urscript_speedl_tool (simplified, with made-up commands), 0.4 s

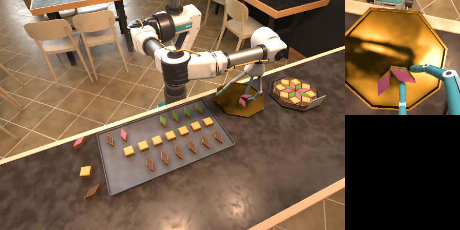R 329 696 695, 0 100 0, 100 0 5, 112, tips 0 -138 177, 21 12 200, -21 12 200. Base. Camera 721, -3 77 64, 100 4 0

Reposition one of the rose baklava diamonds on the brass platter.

speedl(in_tool([0.000, 0.000, 0.000, 0.00, 0.00, 0.00]), a=5)
rq_move(97)
set_thumb([0.000, 0.000, 0.000])
set_index([-0.004, -0.002, 0.003])
set_middle([0.005, -0.003, 0.003])
set_base([0.000, 0.000, 0.000])
